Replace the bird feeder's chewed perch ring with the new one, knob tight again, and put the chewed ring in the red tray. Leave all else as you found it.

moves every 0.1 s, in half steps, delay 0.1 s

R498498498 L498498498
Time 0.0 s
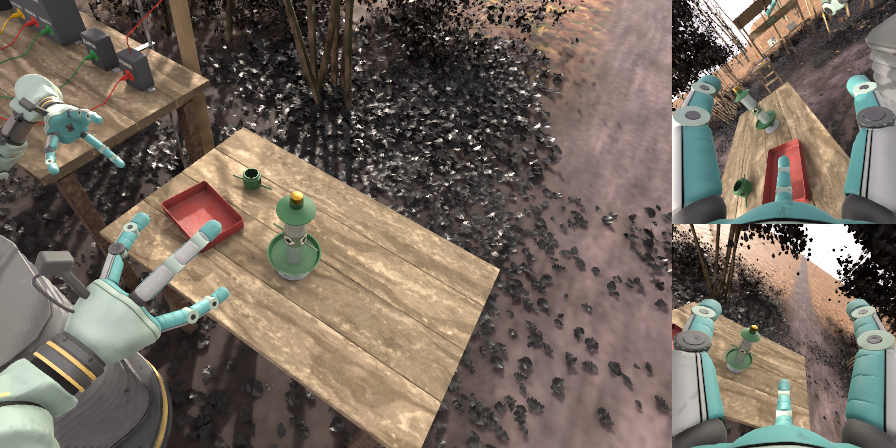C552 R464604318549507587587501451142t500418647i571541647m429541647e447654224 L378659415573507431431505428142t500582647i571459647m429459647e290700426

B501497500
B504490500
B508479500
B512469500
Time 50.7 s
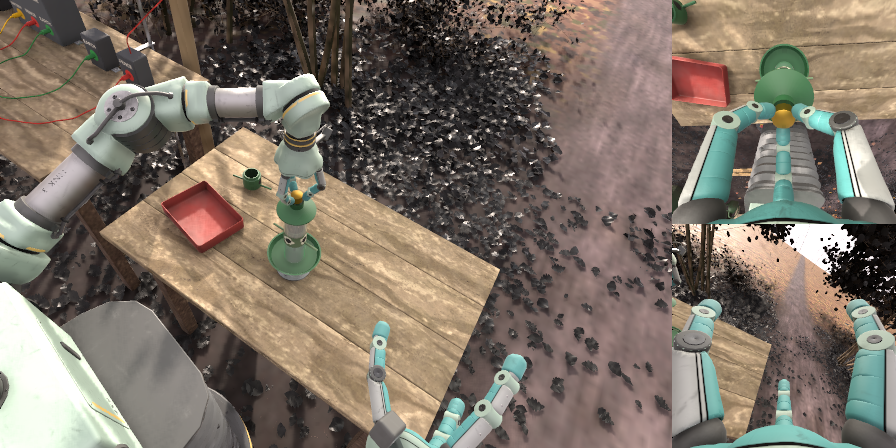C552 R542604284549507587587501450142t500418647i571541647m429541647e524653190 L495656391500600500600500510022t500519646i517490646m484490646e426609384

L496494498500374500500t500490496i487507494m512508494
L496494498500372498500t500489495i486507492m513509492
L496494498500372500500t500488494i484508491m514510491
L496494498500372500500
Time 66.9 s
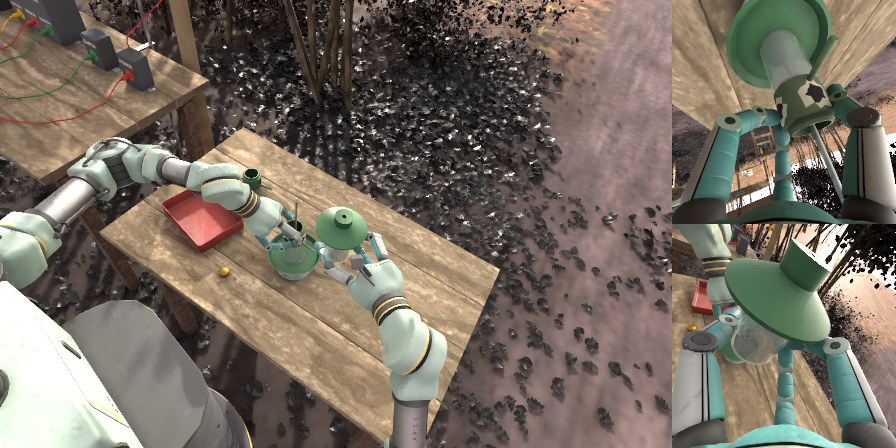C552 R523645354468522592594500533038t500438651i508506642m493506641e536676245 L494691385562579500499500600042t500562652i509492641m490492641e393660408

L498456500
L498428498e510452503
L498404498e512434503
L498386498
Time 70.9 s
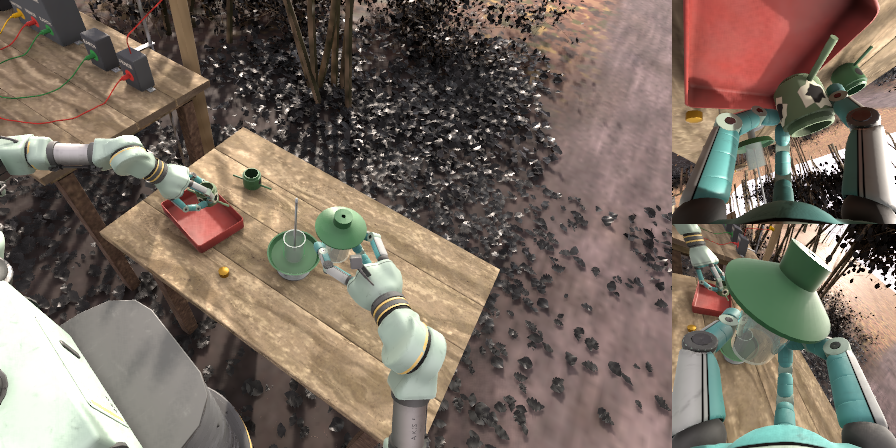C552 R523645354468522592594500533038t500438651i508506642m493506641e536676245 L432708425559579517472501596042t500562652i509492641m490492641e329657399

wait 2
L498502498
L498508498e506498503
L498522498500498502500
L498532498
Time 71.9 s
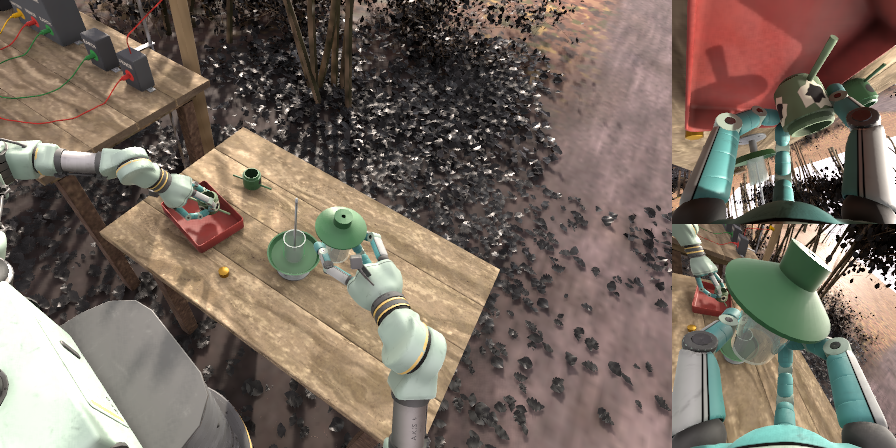C552 R523645354468522592594500533038t500438651i508506642m493506641e536677245 L432719425557580516471501596042t500562652i509492641m490492641e330660399

L498524498
L500512498
L500504498
hold
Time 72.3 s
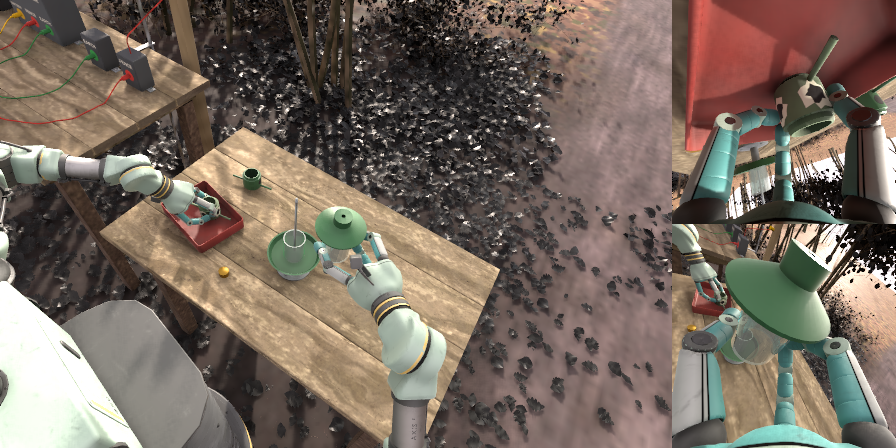C552 R523645354468522592594500533038t500438651i508506642m493506641e536677245 L432723425557580516471501596042t500562652i509492641m490492641e331662399

hold
Lt500509498i503499500m498499500
hold
Lt500509498i503500500m497500500
Lt500509497i503499499m496499500
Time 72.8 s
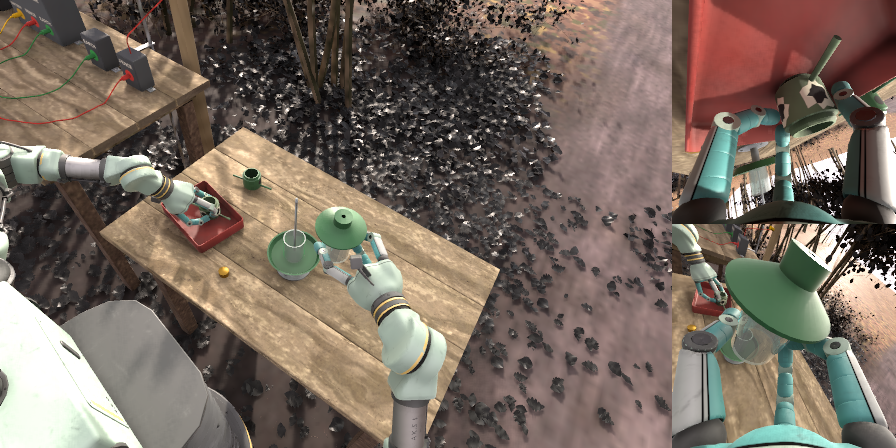C552 R523645354468522592594500533038t500438651i508506642m493506641e536677245 L432723425557580516471501596050t500570650i512492641m488491641e331662399

Lt500509497i506498502m494498502
Lt500509497m494497503
Li505498502m496499502
Lt500504499i503498502m498499502
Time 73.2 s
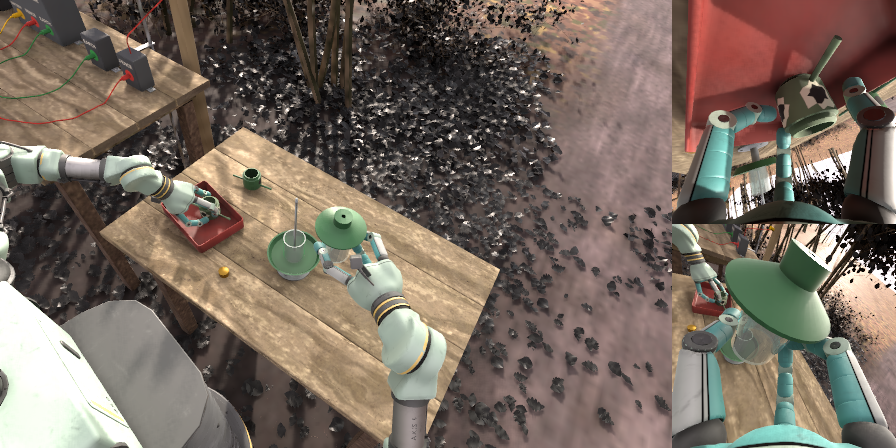C552 R523645354468522592594500533038t500438651i508506642m493506641e536677245 L432723425557580516471501596066t500582647i518489643m481489644e331662399

Lt500503499m499500501
Lt500503499
Lt500503499i501500501m499500501
Li501500501
Lt500503499i501500501
L500496498i501499501m499499501
L500488498i501499501m499499501
L500478498i502499501m499499501
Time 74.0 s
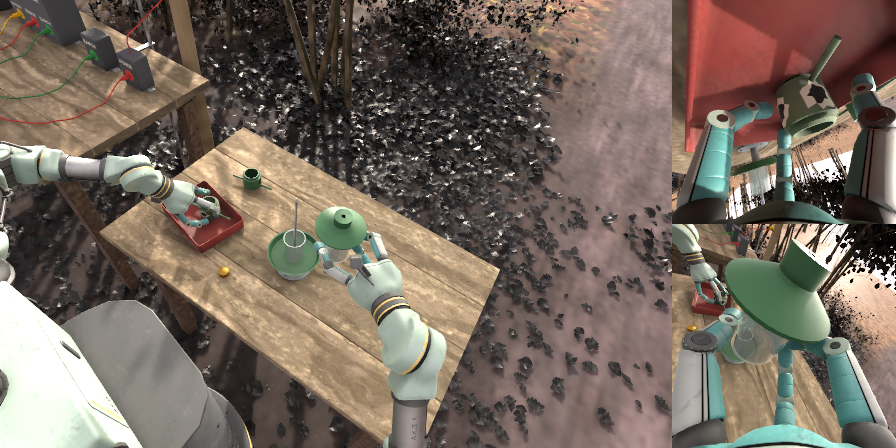C552 R523645354468522592594500533038t500438651i508506642m493506641e536677245 L432723425557580516471501596073t500587645i520488646m479488646e331662399

L500458498
L500440498i501500501
L501424506
L505420516
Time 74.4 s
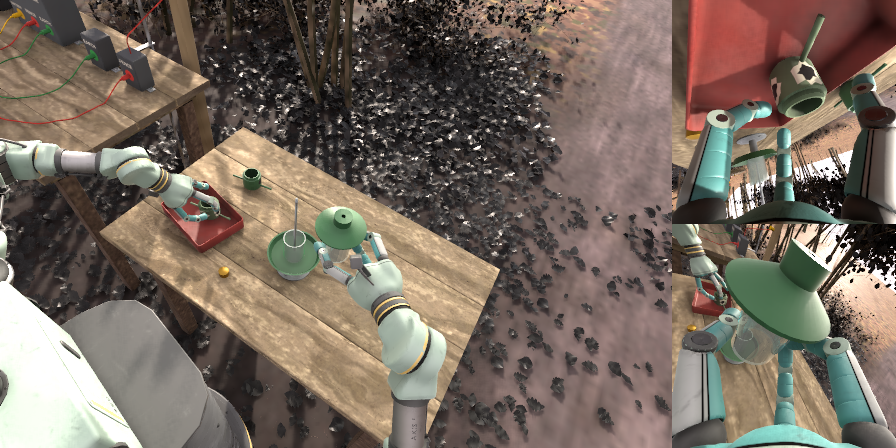C552 R523645354468522592594500533038t500438651i508506642m493506641e536677245 L432713425557580516471501596074t500587645i522488647m479488646e330659399

L518434539502502498500
L530458564501504494500
L540486587503504492500
L545506596503504492500e567518526
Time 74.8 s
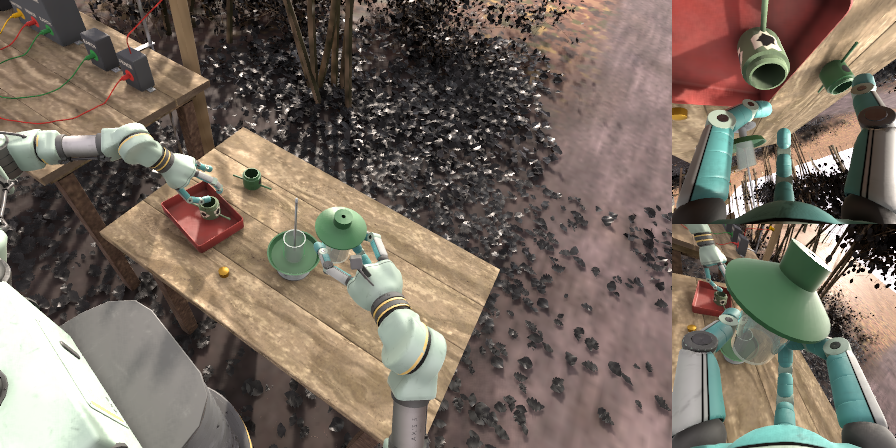C552 R523645354468522592594500533038t500438651i508506642m493506641e536677245 L438705438560578516474501596074t500587645i521488647m479488646e335658402

L546518590
L539520575504502496500
L529516552
L517512531
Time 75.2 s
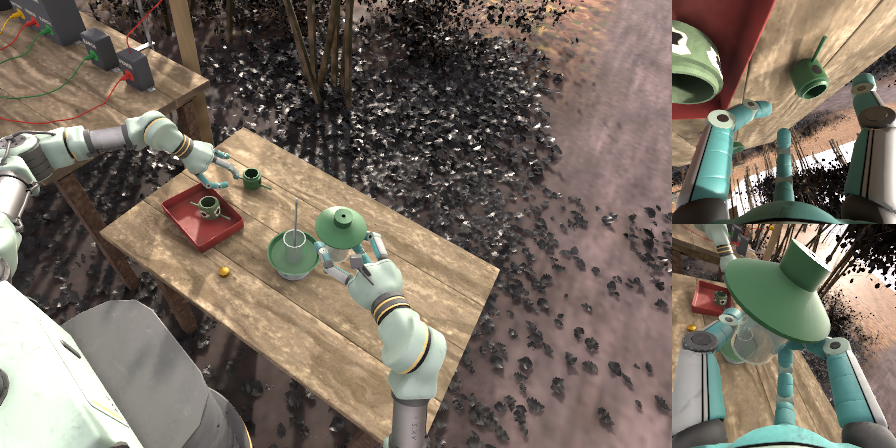C552 R523645354468522592594500533038t500438651i508506642m493506641e536676245 L445709451563576516475501597074t500587645i521488647m479488646e347662406

L509506513
hold
hold
hold
L504500500
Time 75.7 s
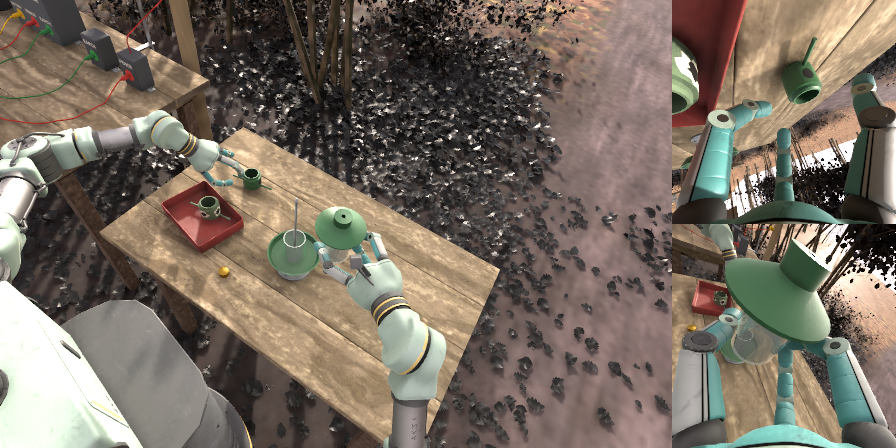C552 R523645354468522592594500533038t500438651i508506642m493506641e536676245 L446710453563576516475500597074t500587645i521488647m479488646e349663406

L510508501
L520522504
L529532507
L537542509
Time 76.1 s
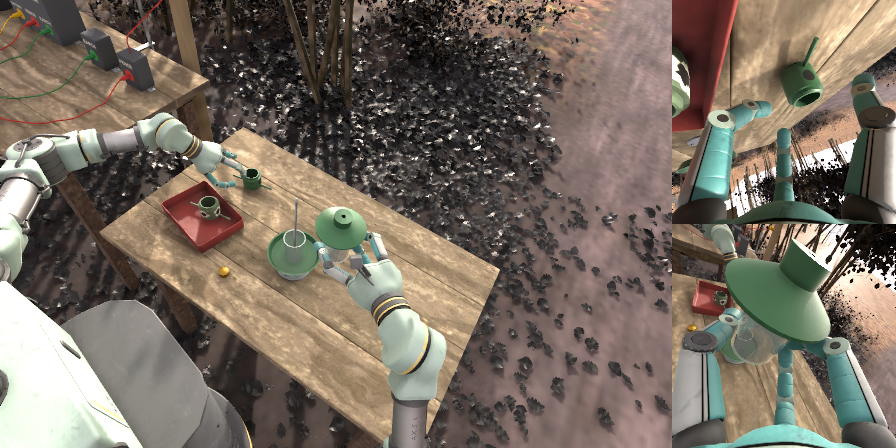C552 R523645354468522592594500533038t500438651i508506642m493506641e536677245 L450715454563576516475500597074t500587645i521488647m479488646e353665407

L539546510
L533542511
L527532512
L517520510
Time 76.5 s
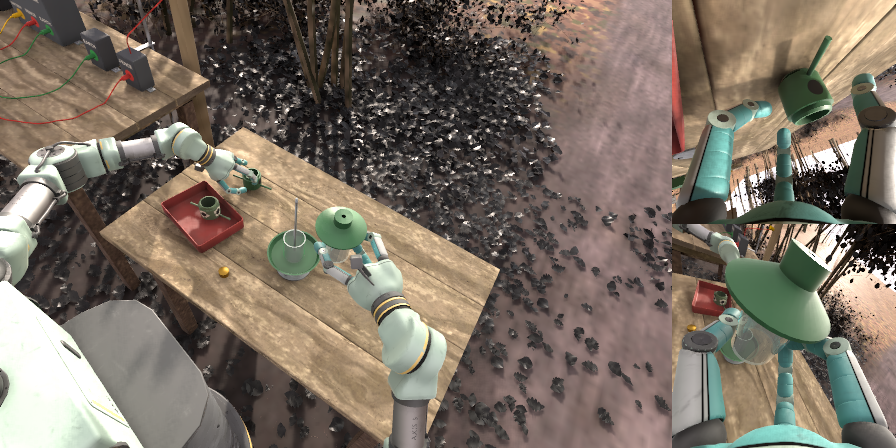C552 R523645354468522592594500533038t500438651i508506642m493506641e536676245 L456722456563576516475500597074t500587645i521488647m479488646e361670407

L511512505
L504504502
hold
hold
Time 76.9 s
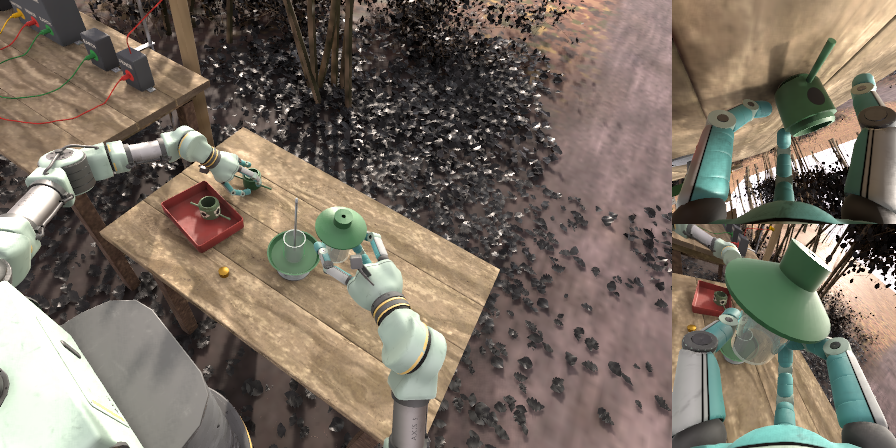C552 R523645354468522592594500533038t500438651i508506642m493506641e536676245 L458724458563576516475500597074t500587645i521488647m479488646e363671407

hold
Lt500499500i497501501m502502501
Lt500490504i494503498m506503498
Lt500490504
Lt500490504i494503498m506503498
Lt500490503i494503497m505503497
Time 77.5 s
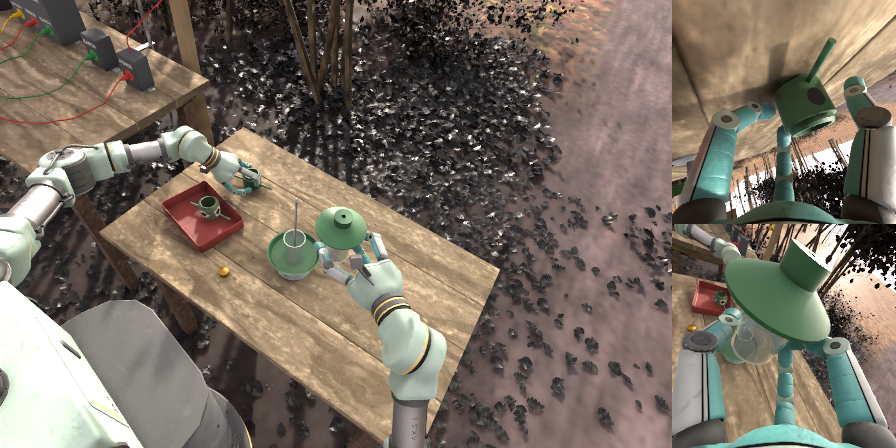C552 R523645354468522592594500533038t500438651i508506642m493506641e536676245 L458724457563576516475500597060t500577649i516491645m484491645e363671407

Lt500489503i495503497m505503497
Lt500489502i495504497m505503497
Lt500489502i495503497m505503497
Lt500489502i495503497m505503497
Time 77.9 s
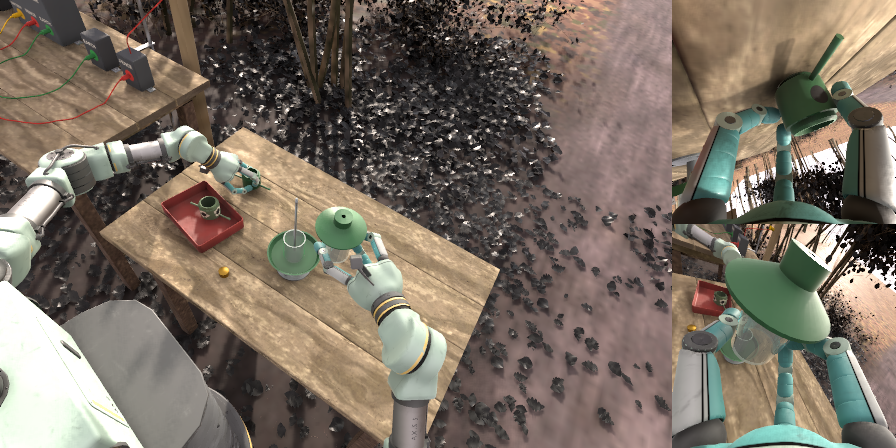C552 R523645354468522592594500533038t500438651i508506642m493506641e536676245 L458724457563576516475500597044t500566652i511493643m489493642e363671407

Lt500489502i495503497m505504497
Lt500489501m504504497
Lt500489501
Li497505498
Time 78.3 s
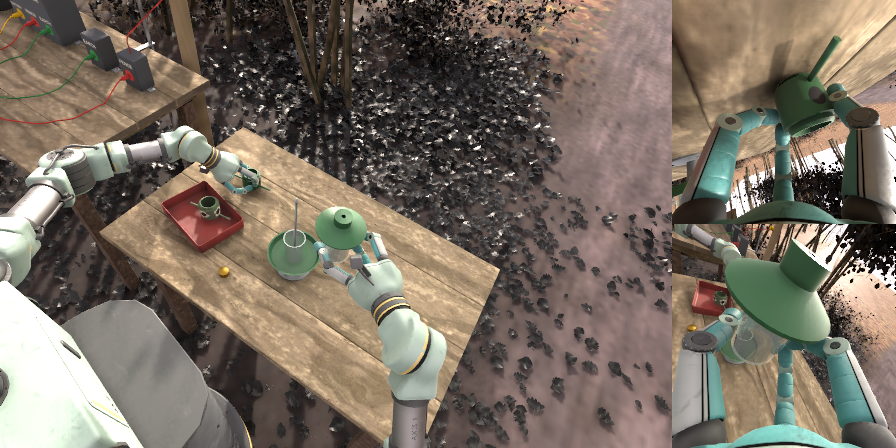C552 R523645354468522592594500533038t500438651i508506642m493506641e536676245 L458724457563576516475500597042t500561652i510492642m490492642e363671407

L500494498m503506497
L500488498i498506498m502506498
L500480498
L500462496
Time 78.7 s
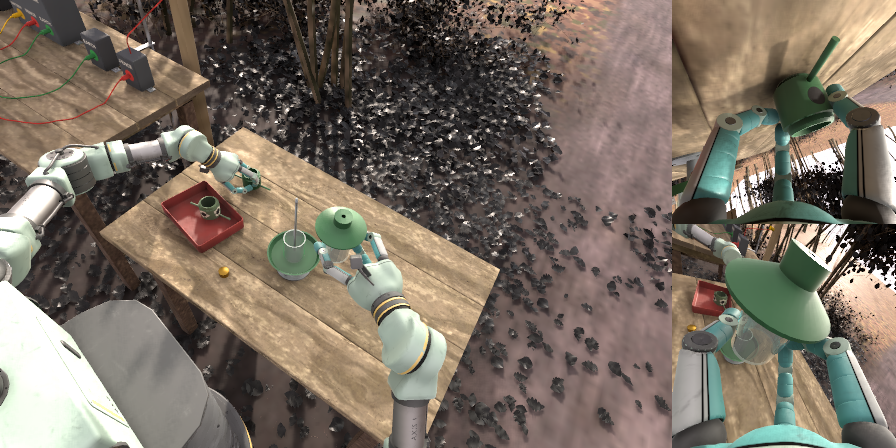C552 R523645354468522592594500533038t500438651i508506642m493506641e536676245 L458723457563576516475500597042t500561652i510492643m489491642e363670407

L501444490
L506424477
L512414461500504500500
L519404444500506500500
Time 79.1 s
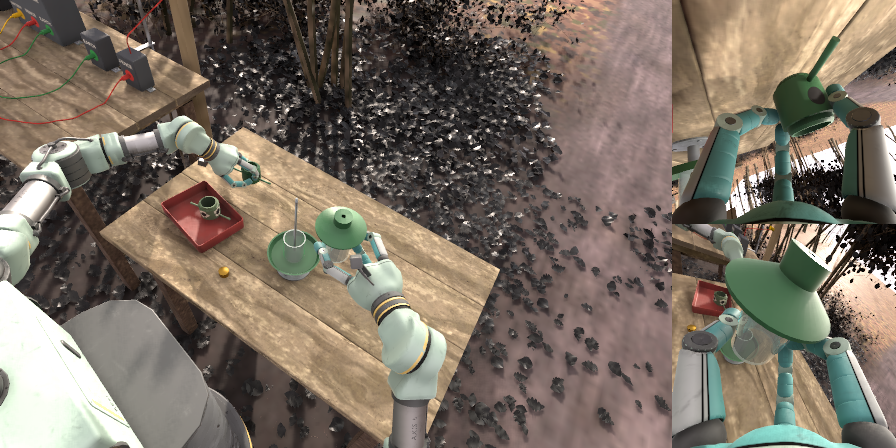C552 R523645354468522592594500533038t500438651i508506642m493506641e536676245 L459711454563576516475500597042t500561652i510492643m489491642e361665408

L524402430500506500500
L525400423500506500500
L527400421500508500500
L527400421500508500500
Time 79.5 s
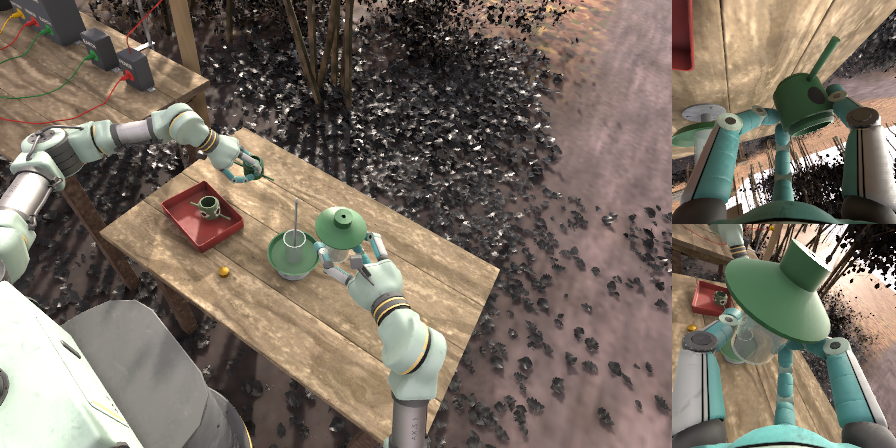C552 R523645354468522592594500533038t500438651i508506642m493506641e536677245 L464693441563576513479500598042t500561652i510492643m489491642e360657410

L527400421500508500500
L529400421500508500500
L527400421500508500500
Re500498504 L527400421500506500500e535448505
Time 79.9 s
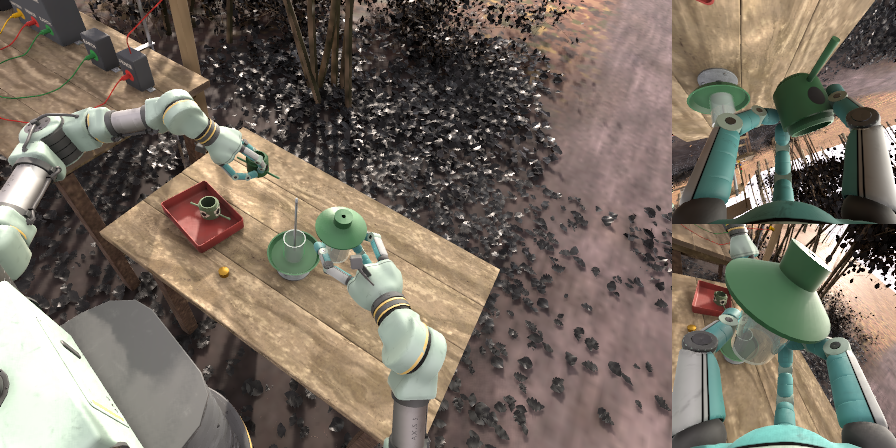C552 R523645354468522592594500533038t500438651i508506642m493506641e536677245 L469675426564576510484500599042t500561652i510492643m489491642e364649411

L527402421500506500500e540444502
L529406421500508500500e544444500
L533412419498508500500
L541422418498508500500
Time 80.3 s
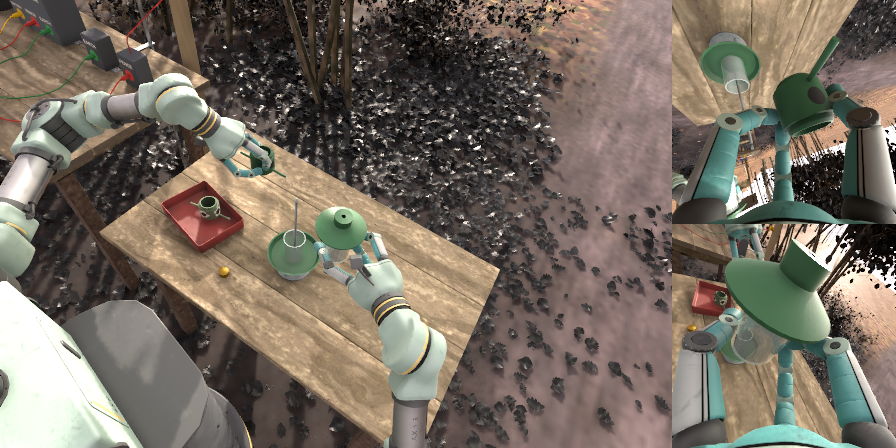C552 R523645354468522592594500533038t500438651i508506642m493506641e536677245 L474658412564576508488500599042t500561652i510492643m489491642e371638411

L548434415500510500500
L556450412500510500500
L562464414500510500500
L561478420500510498500
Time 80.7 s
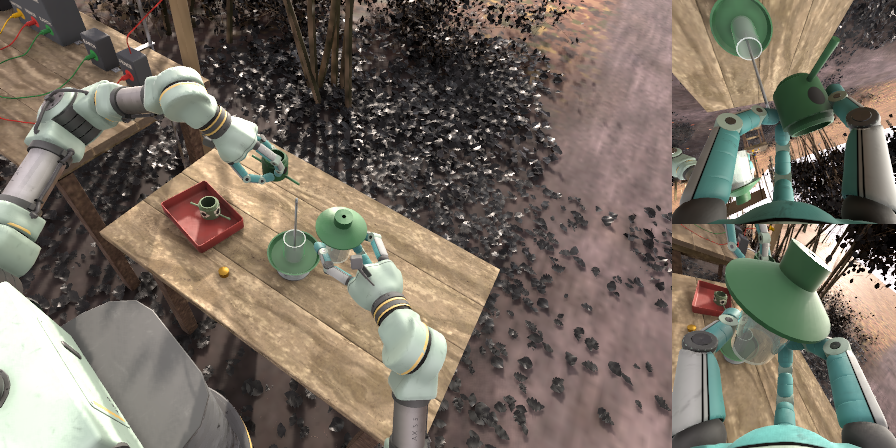C552 R523645354468522592594500533038t500438651i508506642m493506641e536676245 L485648396564577503494500600042t500561652i510492643m489491642e385631409

L554488433500510498500
L540494452
L525494470500504500500
L511496485
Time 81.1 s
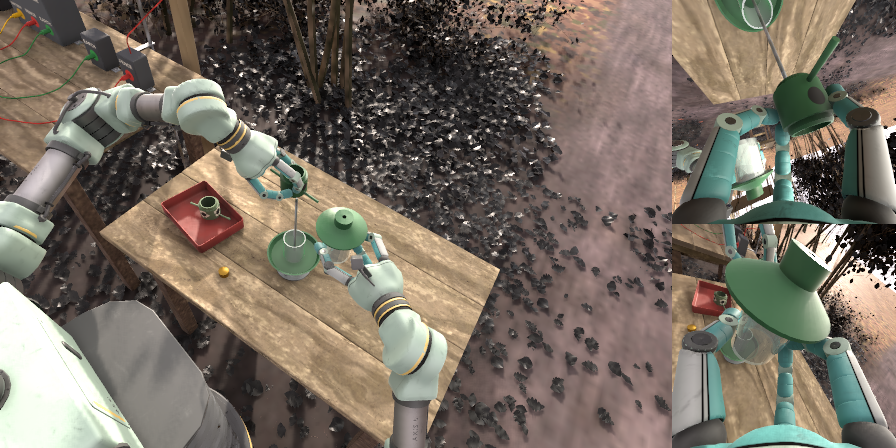C552 R523645353468522592594500533038t500438651i508506642m493506641e536676245 L494646385564576500499500600042t500561652i510492643m489491642e395629407

hold
hold
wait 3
L496498500
L494498501
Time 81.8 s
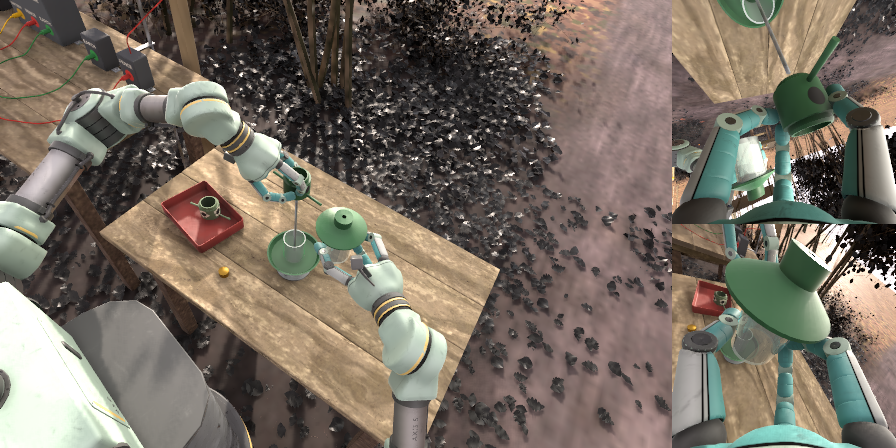C552 R523645353468522592594500533038t500438651i508506642m493506641e536677245 L494646385564577500499500600042t500561652i510492643m489491642e395629406

hold
hold
hold
L498504498
L500512498
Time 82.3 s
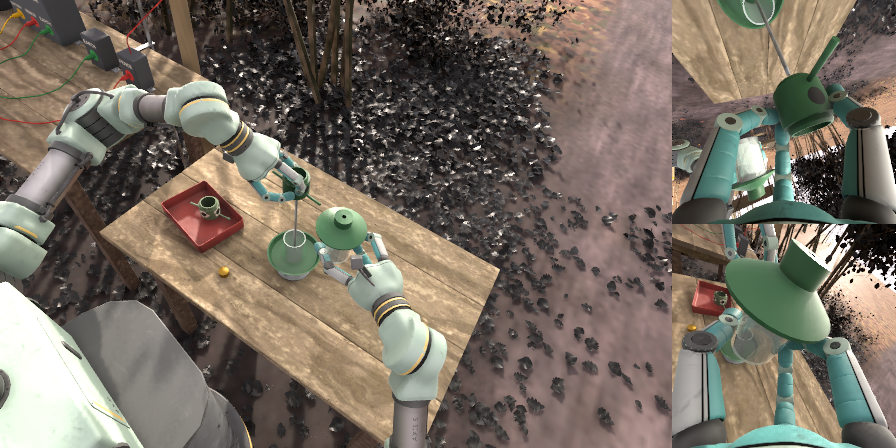C552 R523645353468522592594500533038t500438651i508506642m493506641e536676245 L494646385564577500499500600042t500561652i510492643m489491642e395629407

L500530500
L500546500498500500500
L500570500
L500588500498500502500
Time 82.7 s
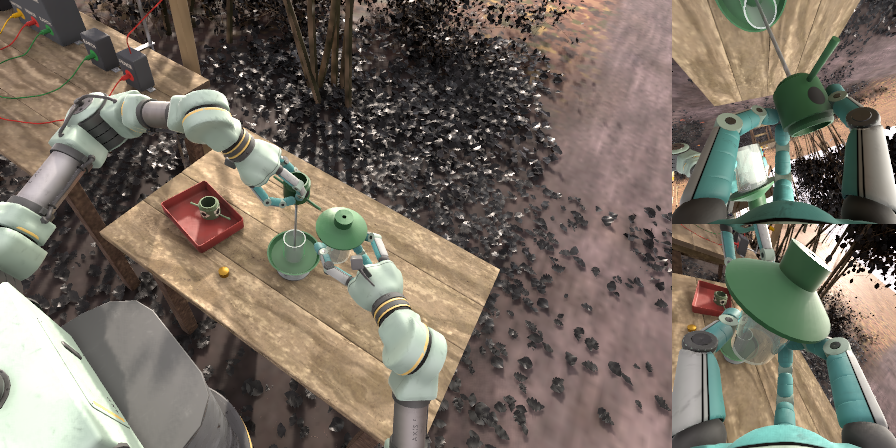C552 R523645353468522592594500533038t500438651i508506642m493506641e536676245 L494653385564577500499501600042t500561652i510492643m489491642e395635408

L498604500
L498612500500500500500
L496612498
L496604498
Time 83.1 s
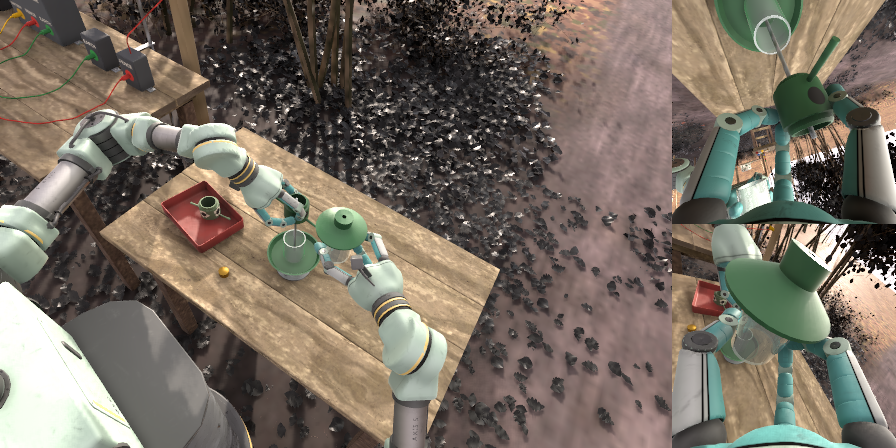C552 R523645353468522592594500533038t500438651i508506642m493506641e536677245 L495673385564577499499502600042t500561652i510492643m489491642e393648409

L496584498
L498562498
L498540498
L498526498
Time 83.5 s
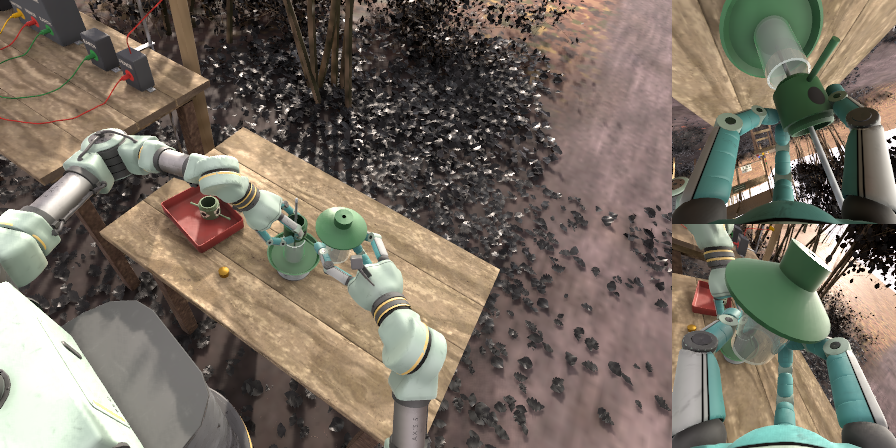C552 R523645354468522592594500533038t500438651i508506642m493506641e536676245 L494689385564577499499502600042t500561652i510492643m489491642e392657408

L498516498
L498510500
hold
hold
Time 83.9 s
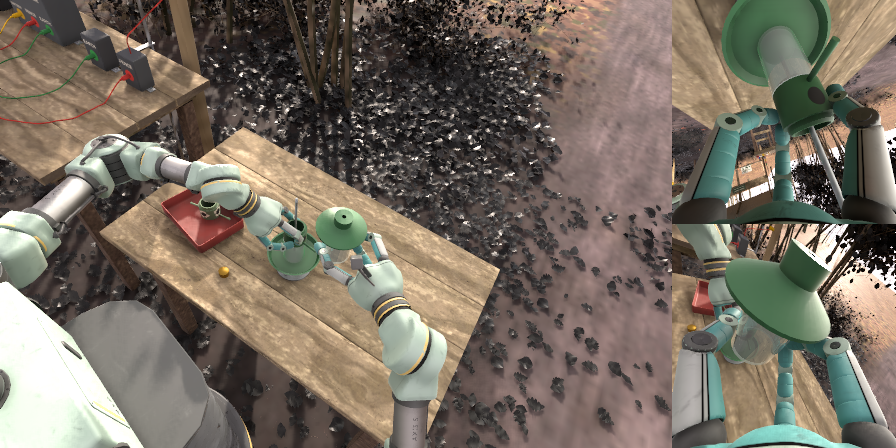C552 R523645353468522592594500533038t500438651i508506642m493506641e536676245 L495692385564577499499501600042t500561652i510492643m489491642e391659408

Lt500508498i503499499m498499499
Lt500509498
Lt500509498m497499500
L498498498t500509498i503499500m497500500
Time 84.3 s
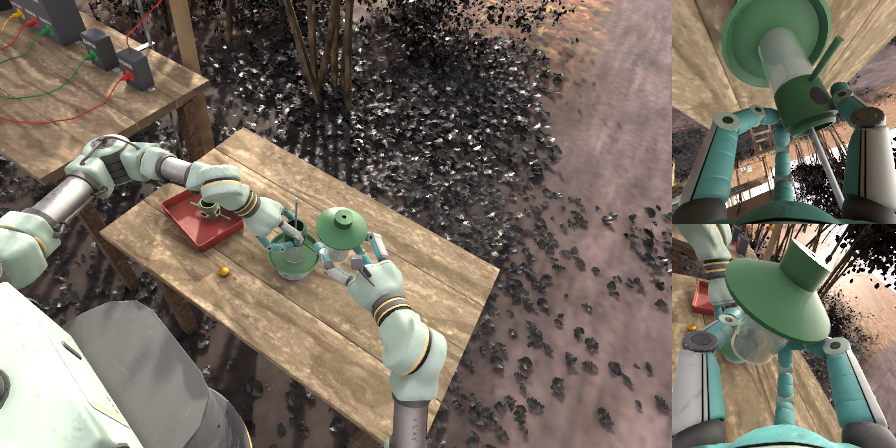C552 R523645353468522592594500533038t500438651i508506642m493506641e536677245 L494693385564577499499501600050t500569650i512491642m488491641e391659408

Lt500509497i504498500m496499500
Lt500509497i506498502m494498502
Lt500509497i506498503m494497503
Li506498502m494497502
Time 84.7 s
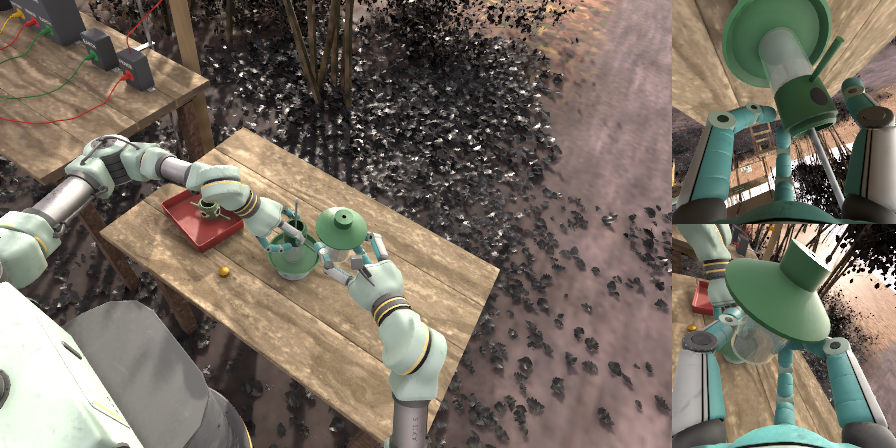C552 R523645353468522592594500533038t500438651i508506642m493506641e536677245 L494693385564577499499502600066t500581647i518489644m481489644e391659408

Lt500505498i506497502m495498502
Lt500503499i505497502m496498502
Lt500502499
Lm498499501
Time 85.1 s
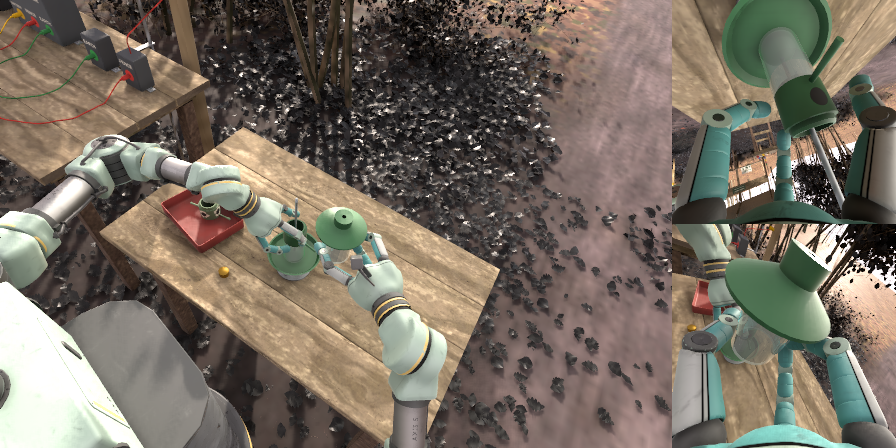C552 R523645353468522592594500533038t500438651i508506642m493506641e536677245 L494693385564577499499502600077t500585645i524486646m477486646e391659408

Li501499501m498499501
R496496500
R493496507 L494492499
R486494519500498500500 L486484497
R475492538500494500500 L474470498
R465492559500492500500 L464458497e473468509
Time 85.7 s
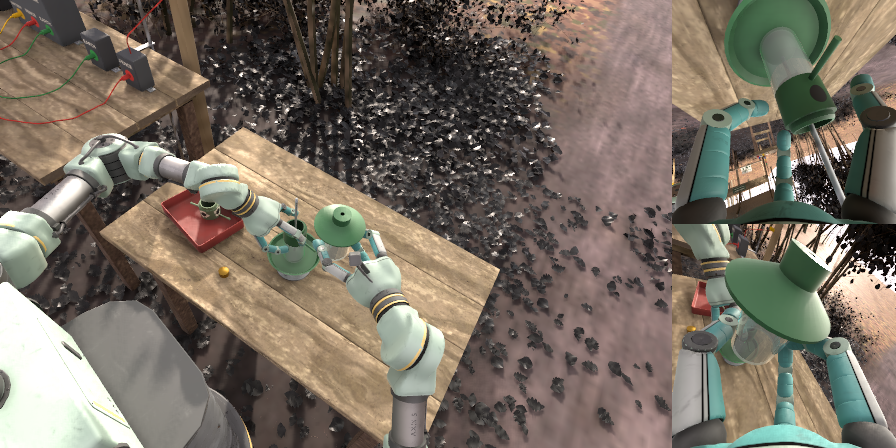C552 R521645357466522591594500535038t500438651i508506642m493506641e536676249 L492690385564577499499501600078t500585645i524486646m476486646e390658409

R455490580500492498500 L453454496498496502500e469462509
R446490593498490498500 L445458495493490507500e470464507
R441488600498490498500 L437482494486478517500e478480504
R441490602500490498500 L433508494478466526500e488488501
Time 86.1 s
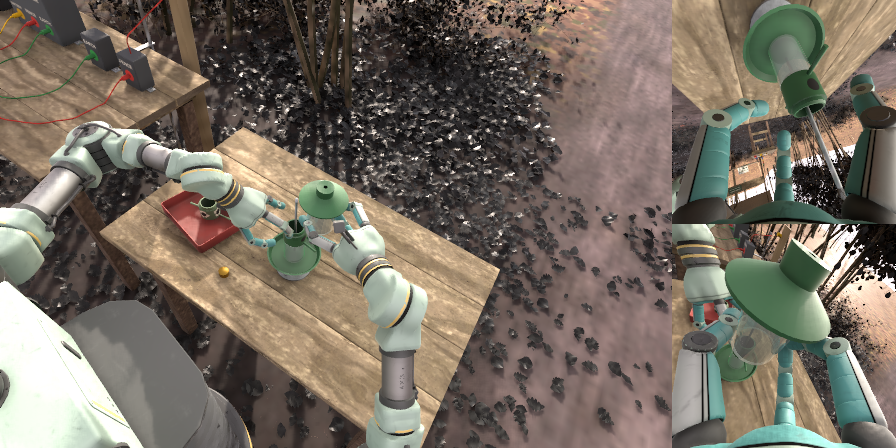C552 R512644374461524589591500541038t500438651i508506642m493506641e534673266 L483684384560580500493505600078t500585645i524486646m476486646e384651410

R446494595500490498500 L431536492473454535500e496492500
R452506585500490498500 L429552492471446539500
R464526564 L429560492472440541500
R474546545500496500500 L429560492476438540500
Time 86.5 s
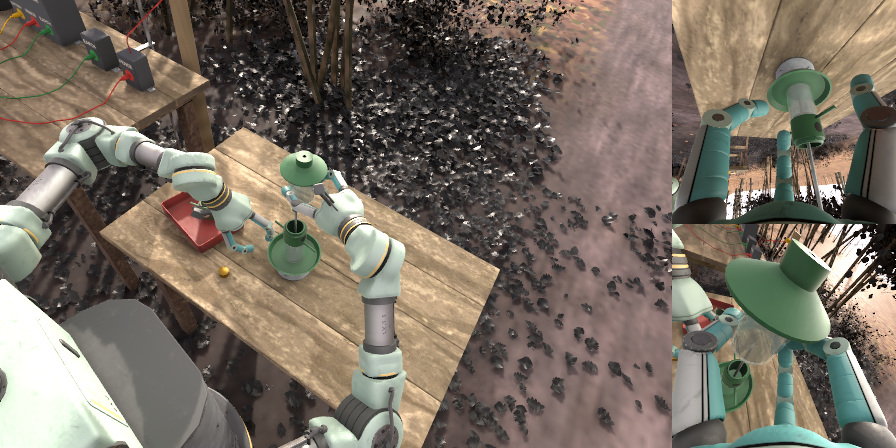C552 R503645390455524586589499546038t500438651i508506642m493506641e529671282 L469693384540592501458517589078t500585645i524486646m476486646e382651410

R486566521e477548516 L429560492480436540500
R493580507 L431560492484436542500
R498580498 L433562494486438539500
R500566498 L441562495489444535500
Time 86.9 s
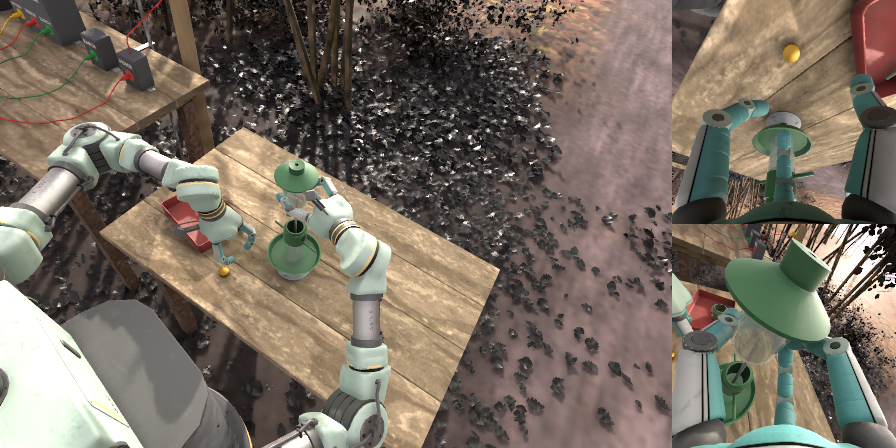C552 R501659394455524586588499547038t500438651i508506642m493506641e525680282 L455705383514599501422510562078t500585645i524486646m476486646e383654410

R498548498 L453562494494456527500
R498530498 L467558495498470518500
R498514496 L484546497
R500502496 L494530499500496504500
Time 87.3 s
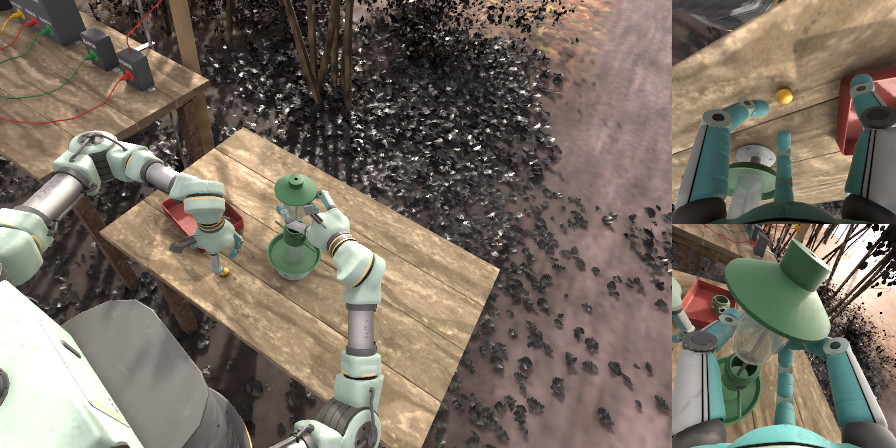C552 R501667394455524586588499547038t500438651i508506642m493506641e524685280 L448716382500600500410501543078t500585645i524486646m476486646e383660409

L500514498
hold
L500498498500500500500
hold
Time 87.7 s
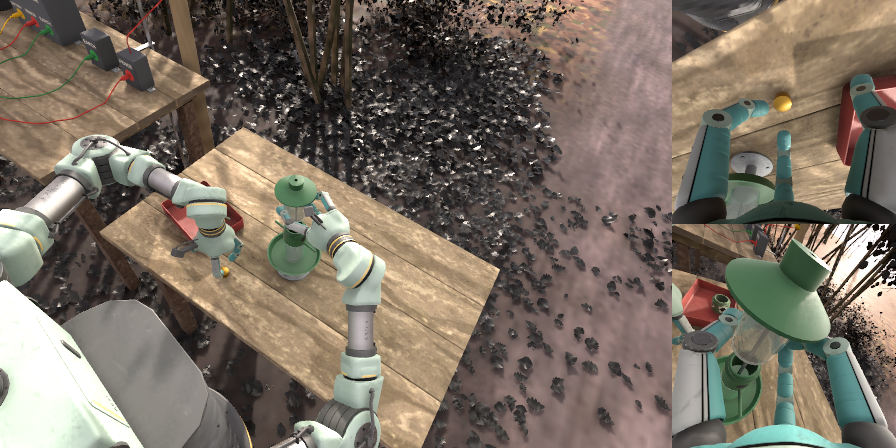C552 R501667394455524586588499547038t500438651i508506642m493506641e524685280 L448718382500600500410500543078t500585645i524486646m476486646e383661409

hold
hold
hold
R500496496 L502496496
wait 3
R500498498 L500500498t500488501i499501500m501501500
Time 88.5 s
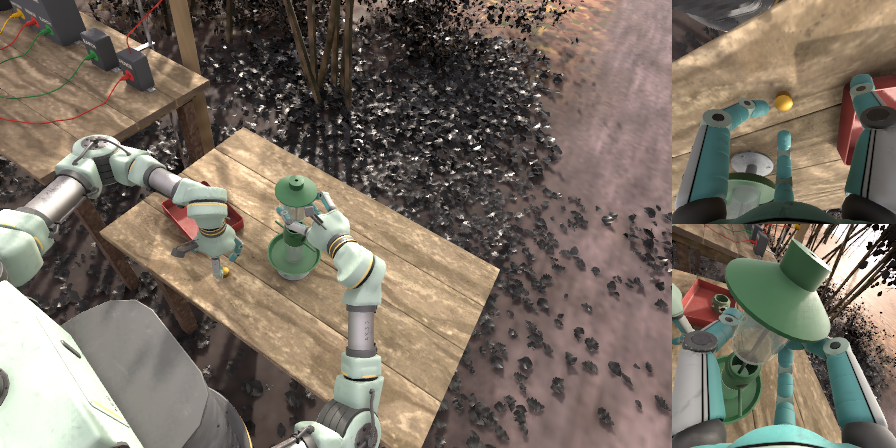C552 R501667393455524586588499547038t500438651i508506642m493506641e524685280 L449718382500600500410500543078t500585645i524486646m476486646e384661409

R500500498 L500502498t500476501
R500506498 L500508498t500476501
R498510496 L500514498t500479500
R498516496 L500518498t500483500
